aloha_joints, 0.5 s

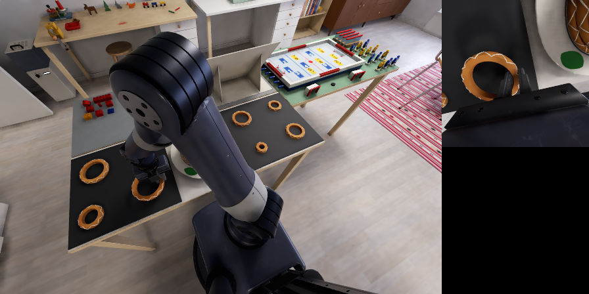R joints -41 34 106 0 41 41, 341 241 56, -1 -1 -100, 0 -100 1, 16. Torso joints 482. Base. Camera 5 126 694, 50 -22 -84, -40 -92 0
[-0.708, 0.592, 1.851, -0.005, 0.707, 0.710, 0.15, 0.482, 0.000, 0.000, 0.000]

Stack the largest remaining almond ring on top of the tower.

[-0.701, 0.539, 1.845, -0.003, 0.766, 0.701, 0.13, 0.482, 0.000, 0.000, 0.000]
